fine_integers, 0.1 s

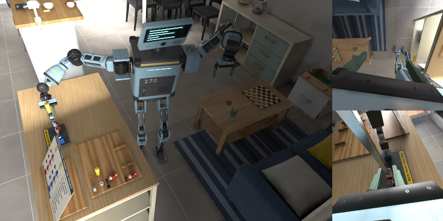R 165 -750 153, 71 18 -69, 25 -97 0, 27. L 334 367 513, 0 0 -100, 0 -100 0, 110. Base. Camera 1423 -359 1403, -67 23 -71, 25 97 8
16550,-74981,15268,-27772,-3529,-12010,2718,33391,36666,51277,31413,6,-33,11000,0,0,0

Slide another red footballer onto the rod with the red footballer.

16571,-74972,15289,-27789,-3512,-11987,2718,33375,36661,51303,31414,6,-25,11000,4,-11,0
